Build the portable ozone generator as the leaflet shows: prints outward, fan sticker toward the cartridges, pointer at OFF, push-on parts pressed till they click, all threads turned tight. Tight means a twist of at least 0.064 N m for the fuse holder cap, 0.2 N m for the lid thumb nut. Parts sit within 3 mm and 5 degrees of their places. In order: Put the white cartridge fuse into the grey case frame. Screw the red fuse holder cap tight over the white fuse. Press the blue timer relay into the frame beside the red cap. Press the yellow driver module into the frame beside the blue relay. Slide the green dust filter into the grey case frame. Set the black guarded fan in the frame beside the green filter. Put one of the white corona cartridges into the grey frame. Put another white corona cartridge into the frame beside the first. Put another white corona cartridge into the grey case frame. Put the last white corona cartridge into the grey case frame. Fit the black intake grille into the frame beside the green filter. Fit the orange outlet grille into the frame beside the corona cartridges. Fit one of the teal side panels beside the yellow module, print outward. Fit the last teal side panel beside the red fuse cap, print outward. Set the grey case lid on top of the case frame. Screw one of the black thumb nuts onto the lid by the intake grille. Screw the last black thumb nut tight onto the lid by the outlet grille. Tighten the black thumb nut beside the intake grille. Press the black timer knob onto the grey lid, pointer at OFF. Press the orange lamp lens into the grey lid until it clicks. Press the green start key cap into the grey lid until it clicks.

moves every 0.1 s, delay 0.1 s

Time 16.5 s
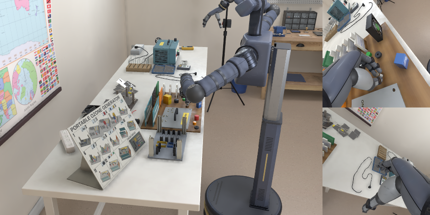C524 R591610848500600500405500530096t515488623i521606624m504606625r487607622l472604602e691584840 L544709740500600500496500400005t515463625i523442625m506443626r490460566l478461559e545652637

Lt501487495i499505498m500506497r500500497l501500497
L500496500t501487495i499507497m500506497r500500497
L500488500t501489496m500504498r500500497
L500480498t501491497i498508497m500503499r500500497l501499497
L499474496m500501500r500500497e496484496
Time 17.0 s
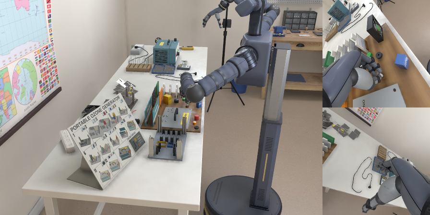C524 R591610848500600500405500530096t515488623i521606624m504606625r487607622l472604602e691584840 L544707740500600500496500400000t515458622i524442625m506448623r490460563l479461557e545651637

L498468489t502493498i498505499r500500497
L497463479t501495499i499504499m500499501r500500497l500500498
L495463467t501495498i499505498l500500498
L493467459t501494498i499507498m500501500r500499498
L492473454501500500500t501493498m500502499l500499499
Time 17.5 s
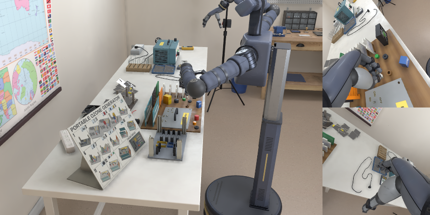C524 R591610848500600500405500530096t515488623i521606624m504606625r487607622l472604602e691584840 L542690731500600500496500400000t515457623i524441626m506448624r490460559l479460553e547641628

L492479451r499499499l500499499
L492483449t501494498r499499499
L492486448500500499500t501496498i499505498m501500500l500499499
L491488448t501498500i499504499m500499501r500498499l500499500
L491491447t501499500i499503499m500498501r500499501l500500501
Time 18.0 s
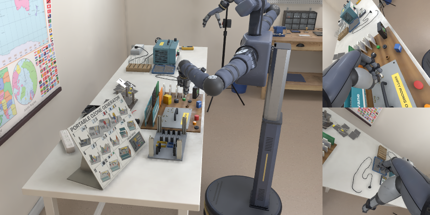C524 R591610848500600500405500530096t515488623i521606624m504606625r487607622l472604602e691584840 L538678705499600502496502400000t514457623i524442626m506449623r490459557l479459551e565629607

L491494447t501499500r500500502l500501502
L491495447500500499500t501500500r500501503l501501503
L490497447r500501503l501501503
L490499446500500500500i499503499r500501503
L491501446t500501500m501498501l500501502
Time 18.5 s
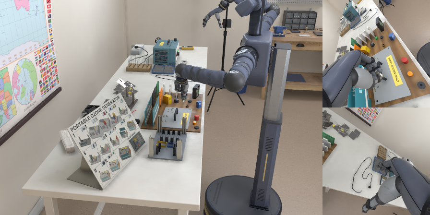C524 R591610848500600500405500530096t515488623i521606624m504606625r487607622l472604602e691584840 L533675676500600502496502400000t515459624i524442626m506448624r490459560l479460554e585620596

L491503447500500500500r500500502l500501502
L491505447r500500502e516496496
L491508447500500500500t500501500m500497501r500500502l500500502
L491511448
L491514449500500499500
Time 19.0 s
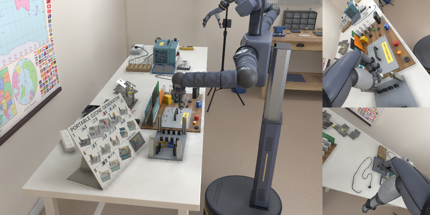C524 R591610848500600500405500530096t515488623i521606624m504606625r487607622l472604602e691584840 L529677647500600504496504400000t515460624i524442626m506448624r490459563l478461557e596615594

L492519451t500502501m500496502r500500502l500500502
L492524453500501500500i499504500m501495503
L494531462
L496538474500500500500i499505499m501495502
L497537486l501500500
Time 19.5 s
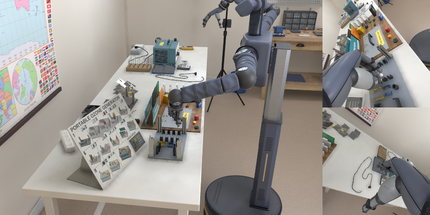C524 R591610848500600500405500530096t515488623i521606624m504606625r487607622l472604602e691584840 L525688622500600505496505400003t515462625i524442627m506446625r490459565l478461559e594616594

L499529495i499506498m500496501
L500517499
hold
L501501501t500499499i499500499m500501499
Lm500503499
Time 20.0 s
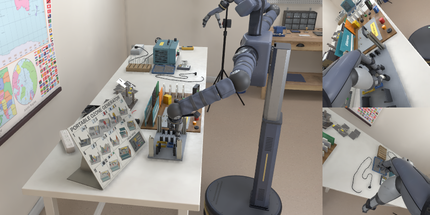C524 R591610848500600500405500530096t515488623i521606624m504606625r487607622l472604602e691584840 L524701618500600505496505400004t515463625i524447625m506441626r490459565l479461559e589619595

L500500500t501498499i500499500
Li500499500m500503499
Li501499501m500503499
Li500499501
Li501499501
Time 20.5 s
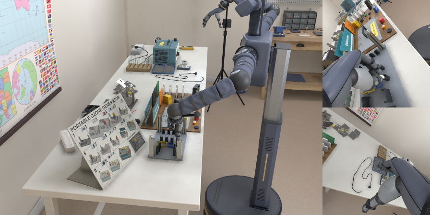C524 R591610848500600500405500530096t515488623i521606624m504606625r487607622l472604602e691584840 L524701618500600505496505400003t516463624i523446625m507443626r490459565l479461559e589619595

Li500499500m500503499
Lt499497500
L500501502499500501500
L500502503498500501500
L501502503498500501500m499503498
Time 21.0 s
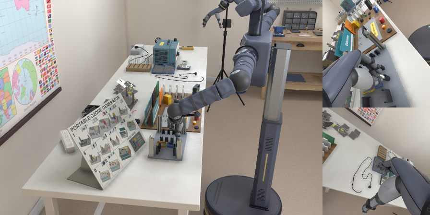C524 R591610848500600500405500530096t515488623i521606624m504606625r487607622l472604602e691584840 L524701619500600504496504400004t516463625i524445625m507444626r490459565l479461559e589619595

L501502502498500502500t499497499
hold
Lt499496498
Lm500503499
hold
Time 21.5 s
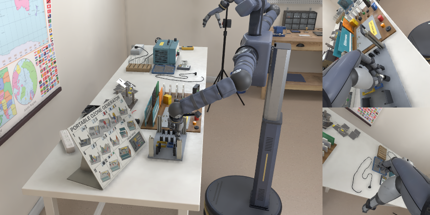C524 R591610848500600500405500530096t515488623i521606624m504606625r487607622l472604602e691584840 L524702620498600501496501400003t516462625i524444625m506444625r490459565l479461559e590619595

Lt498497499
hold
L500500500
L500501500498499500500m500504498
L500502501496499500500
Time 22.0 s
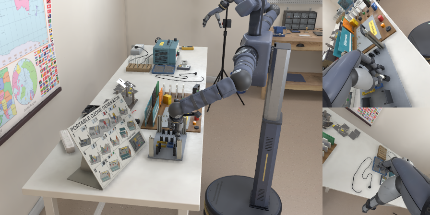C524 R591610848500600500405500530096t515488623i521606624m504606625r487607622l472604602e691584840 L524702620498600501496501400003t515462624i524444625m506444625r490459565l479461559e590619595

L501505501
L501508500t499496499
L500511500
L500513500
L500511500m500504499
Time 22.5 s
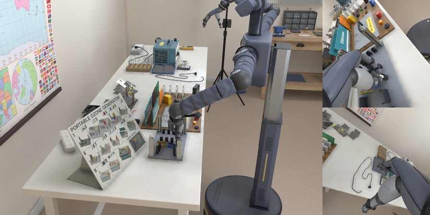C524 R591610848500600500405500530096t515488623i521606624m504606625r487607622l472604602e691584840 L524705620498600498497498400003t515462624i524444625m506444625r490459565l479461559e589619595

L500507500
L500503500
hold
hold
hold
